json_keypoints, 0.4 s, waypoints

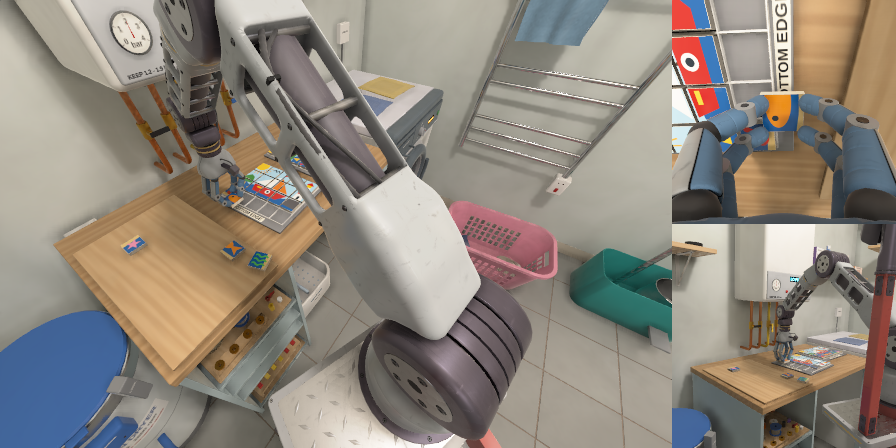R 927 126 852, 0 0 -100, -44 90 0, 28, tips 18 -22 146, 18 22 147, -18 22 147, -18 -25 146. Base. Camera 291 148 1345, 56 -35 -75, -53 -85 0
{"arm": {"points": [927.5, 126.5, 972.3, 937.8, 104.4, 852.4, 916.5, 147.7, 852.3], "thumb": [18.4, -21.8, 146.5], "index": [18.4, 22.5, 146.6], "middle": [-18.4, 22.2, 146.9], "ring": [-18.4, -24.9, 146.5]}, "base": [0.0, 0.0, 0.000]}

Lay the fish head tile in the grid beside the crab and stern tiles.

{"arm": {"points": [938.9, 91.8, 971.9, 946.8, 75.8, 852.1, 931.7, 105.7, 851.7], "thumb": [18.4, -9.8, 141.9], "index": [18.4, 4.6, 140.7], "middle": [-18.4, 3.4, 139.9], "ring": [-18.4, -7.9, 140.6]}, "base": [0.2, -0.1, 0.000]}
